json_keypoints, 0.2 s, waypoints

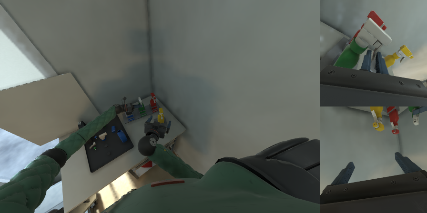R 491 -130 348, 77 -52 -36, 56 83 0, 110. L 824 -40 156, 4 -99 -16, -88 -11 46, 14. Base. Camera 137 -21 902, 63 -19 -75, -29 -96 0
{"right": {"points": [398.3, -67.5, 390.9, 454.9, -184.1, 348.2, 527.7, -76.4, 348.4]}, "left": {"points": [818.4, 78.1, 175.3, 808.8, -42.2, 164.1, 838.3, -38.4, 148.6]}, "base": [0.0, 0.0, 0.000]}

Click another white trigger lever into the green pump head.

{"right": {"points": [398.1, -67.3, 390.9, 454.7, -183.9, 348.2, 527.4, -76.2, 348.4]}, "left": {"points": [817.5, 78.2, 174.4, 808.1, -42.1, 163.3, 837.6, -38.3, 147.9]}, "base": [0.0, 0.1, 0.000]}
